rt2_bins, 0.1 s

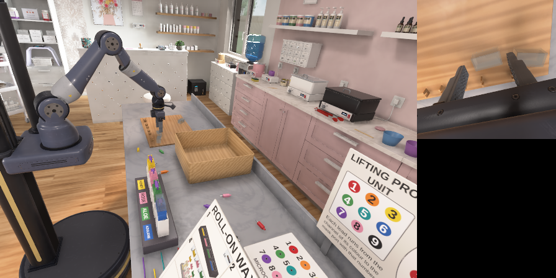R 530 156 63, 0 0 -100, 7 -100 0, 64. Base. Camera 345 -1052 645, 34 81 -47, 93 -36 7

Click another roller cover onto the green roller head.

0 128 128 120 128 128 128 106 128 128 128
